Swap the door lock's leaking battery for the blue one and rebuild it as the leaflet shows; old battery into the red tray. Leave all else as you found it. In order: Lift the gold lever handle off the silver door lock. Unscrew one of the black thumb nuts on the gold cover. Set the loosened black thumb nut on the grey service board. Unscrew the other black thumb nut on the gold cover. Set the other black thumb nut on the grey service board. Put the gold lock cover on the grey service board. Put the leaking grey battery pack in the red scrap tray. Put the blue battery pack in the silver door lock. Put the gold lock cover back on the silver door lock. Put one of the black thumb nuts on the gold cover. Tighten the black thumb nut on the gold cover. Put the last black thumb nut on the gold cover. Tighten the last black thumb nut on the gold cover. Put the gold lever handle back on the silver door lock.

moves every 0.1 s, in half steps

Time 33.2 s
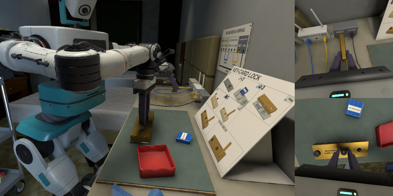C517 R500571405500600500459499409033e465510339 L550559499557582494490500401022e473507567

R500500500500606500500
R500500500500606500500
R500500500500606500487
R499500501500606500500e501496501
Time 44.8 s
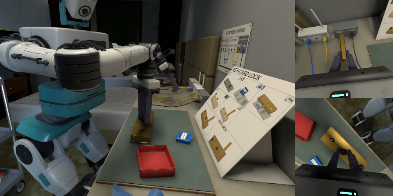C517 R500570405500600500458500591033e465510339 L550559499557582494490500401022e473508567

R500500500500606500500
R500498500500606500500e500494500
R500498500500606500500
R499500499500608500500
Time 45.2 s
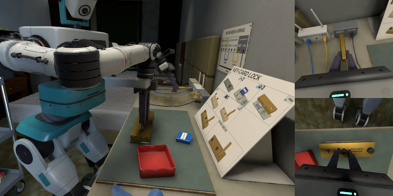C517 R500570405500600500537500593033e465509339 L550559499557582494490500401022e473507567

R499502499500608500500
R500500500500606500500
R500500500500606500500
R500500500500606500500
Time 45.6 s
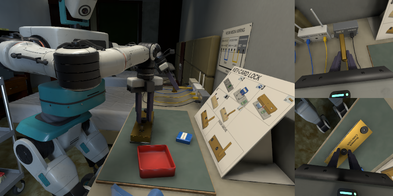C517 R500570405500600500593500536033e465509338 L550559499557582494490500401022e473507567

R500500500500606500500
R500500500499606499500
R500500500499606499500
R500500500500608500500
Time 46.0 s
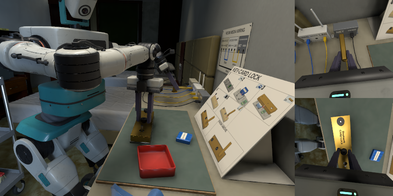C517 R500570405500600499590500456033e465510339 L550559499557582494490500401022e473507567

R500500500500608500500
R500500500500606500500
R500500503500606500500
R500500500500606500500e501492501
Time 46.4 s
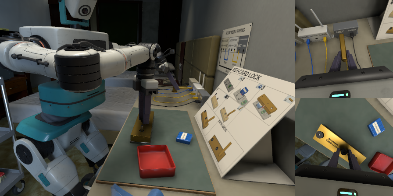C517 R500570405499600500529500404033e465510339 L550559499557582494490500401022e473507567

R500500500500606500500
R500498500499608499500
R500500500499608499500
R500500500500606500500
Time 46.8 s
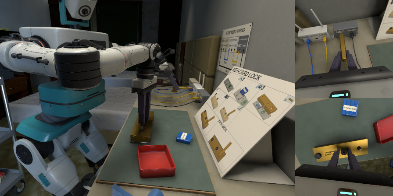C517 R500570405500600500450500413033e465509339 L550559499557582494490500401022e473508567

R499500499500606500500
R499500499500606500500
R500500500500606500487
R500500500500606500500
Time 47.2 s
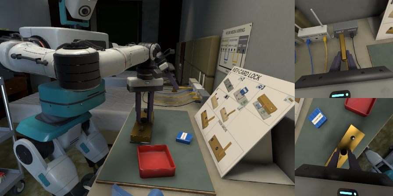C517 R500570405500600500403500477033e465510338 L550559499557582494490500401022e473508567

R500500500500600500500
R500500500500562500500
hold
hold
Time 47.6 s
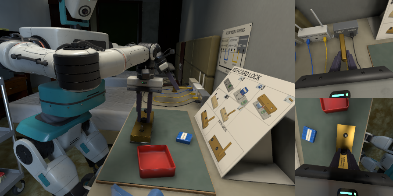C517 R500570405500600500401500515025e465510338 L550559499557582494490500401022e473508567

R500500500500500500490
hold
hold
hold
R500500500500456500500
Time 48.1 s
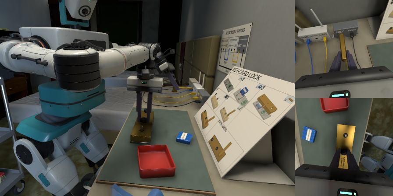C517 R500570405500600500401500510025e465510338 L550559499557582494490500401022e473508567

R500500500500412500500
R500500500500400500500
R500500500500398500500
R500500500500398500500
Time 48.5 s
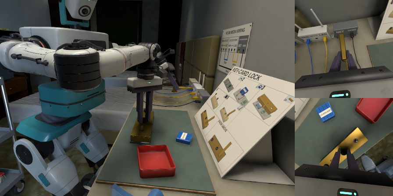C517 R500570405500600500422500438025e465510339 L550559499557582494490500401022e473508567

R500500500500398500500
R500500500500398500500
R500500500500398500500
R500500500500398500500
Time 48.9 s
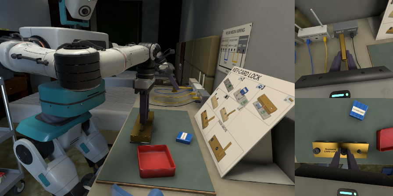C517 R500570405500600500488500401025e465510339 L550559499557582494490500401022e473508567

R500500500500398500500
R499500499500398500500
R499500499500398500500
R499500499500398500500
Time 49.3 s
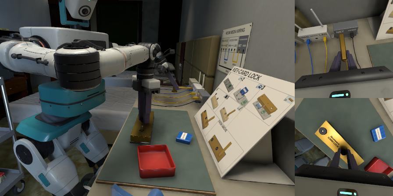C517 R500570405500600500562500421025e465509339 L550559499557582494490500401022e473508567

R499500499500398500500
R499500499499398501500
R499500499499398501500
R499500499501398501500
